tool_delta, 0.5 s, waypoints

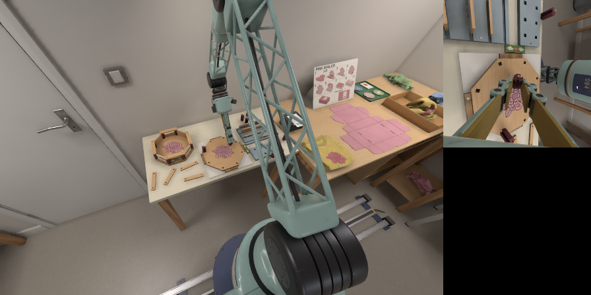R 49 723 655, 23 81 -54, 15 -57 -80, 21. Camera 807, 0 78 63, 100 0 0

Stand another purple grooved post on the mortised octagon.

R523485492517537563479
